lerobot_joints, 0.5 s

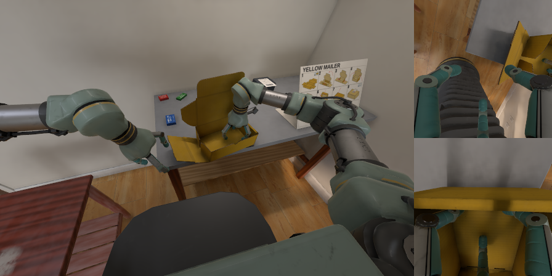R joints 81 44 -83 94 -135 109 32, 541 -259 19, 7 -2 -100, -95 30 -7, 77, tips 0 -46 147, 41 24 147, -41 23 146. L joints 103 39 -96 130 -114 82 34, 405 82 113, 16 -27 -95, 80 -53 28, 88, tips 0 52 147, 45 -26 146, -45 -26 147. Torso joints 269. Base. Camera 100 -18 505, 67 -15 -73, -22 -97 0
{"right_j1.pos": 81.1, "right_j2.pos": 43.7, "right_j3.pos": -83.0, "right_j4.pos": 94.0, "right_j5.pos": -135.3, "right_j6.pos": 109.2, "right_j7.pos": 32.2, "right_grip.pos": 54, "right_thumb_x.pos": 0.0, "right_thumb_y.pos": -46.3, "right_thumb_z.pos": 146.8, "right_index_x.pos": 40.6, "right_index_y.pos": 23.5, "right_index_z.pos": 146.5, "right_middle_x.pos": -40.6, "right_middle_y.pos": 23.4, "right_middle_z.pos": 146.3, "left_j1.pos": 102.7, "left_j2.pos": 39.0, "left_j3.pos": -96.1, "left_j4.pos": 129.8, "left_j5.pos": -114.4, "left_j6.pos": 82.4, "left_j7.pos": 33.7, "left_grip.pos": 62, "left_thumb_x.pos": 0.0, "left_thumb_y.pos": 52.2, "left_thumb_z.pos": 146.5, "left_index_x.pos": 45.2, "left_index_y.pos": -26.1, "left_index_z.pos": 146.5, "left_middle_x.pos": -45.3, "left_middle_y.pos": -26.3, "left_middle_z.pos": 146.6, "t1.pos": 268.8, "forward.pos": 0.0, "left.pos": 0.0, "turn_left.pos": 0.0}

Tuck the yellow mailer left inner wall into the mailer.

{"right_j1.pos": 79.4, "right_j2.pos": 44.0, "right_j3.pos": -82.6, "right_j4.pos": 94.6, "right_j5.pos": -136.0, "right_j6.pos": 107.3, "right_j7.pos": 33.4, "right_grip.pos": 53, "right_thumb_x.pos": 0.0, "right_thumb_y.pos": -46.5, "right_thumb_z.pos": 146.9, "right_index_x.pos": 35.2, "right_index_y.pos": 23.4, "right_index_z.pos": 147.6, "right_middle_x.pos": -42.3, "right_middle_y.pos": 23.3, "right_middle_z.pos": 146.9, "left_j1.pos": 101.3, "left_j2.pos": 39.9, "left_j3.pos": -97.3, "left_j4.pos": 131.0, "left_j5.pos": -116.8, "left_j6.pos": 81.2, "left_j7.pos": 33.2, "left_grip.pos": 62, "left_thumb_x.pos": 0.0, "left_thumb_y.pos": 51.4, "left_thumb_z.pos": 146.3, "left_index_x.pos": 45.4, "left_index_y.pos": -26.3, "left_index_z.pos": 146.5, "left_middle_x.pos": -45.4, "left_middle_y.pos": -25.7, "left_middle_z.pos": 146.3, "t1.pos": 268.4, "forward.pos": 0.0, "left.pos": 0.0, "turn_left.pos": 0.0}
